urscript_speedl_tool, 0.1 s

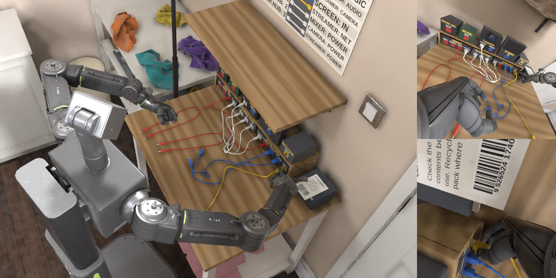R 347 1358 913, -1 20 98, 4 98 -20, 10, tips 15 27 104, 20 51 106, 5 50 106, -8 36 47, -18 35 43. L -97 1203 1020, 44 47 -77, -67 -41 -62, 10, tips 15 -23 91, 15 -55 91, 6 -37 63, -8 -34 55, -18 -33 50. Base. Camera 1395, 3 78 62, 100 -4 0

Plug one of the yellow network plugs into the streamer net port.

speedl(in_tool([-0.001, 0.009, 0.002, 0.05, -0.06, -0.13]), a=5) # right
rq_move(255) # right
set_thumb([0.019, 0.110, -0.080]) # right
set_index([-0.010, -0.060, -0.030]) # right
set_middle([0.000, -0.050, -0.040]) # right
set_ring([0.000, 0.000, 0.000]) # right
set_little([0.008, 0.000, 0.011]) # right
speedl(in_tool([0.000, 0.000, 0.000, 0.00, 0.00, 0.00]), a=5) # left
rq_move(222) # left
set_thumb([0.000, 0.000, 0.000]) # left
set_index([0.000, 0.000, 0.000]) # left
set_middle([0.000, 0.000, 0.000]) # left
set_ring([0.000, 0.000, 0.000]) # left
set_little([0.000, 0.000, 0.000]) # left
set_base([0.000, 0.000, 0.00])
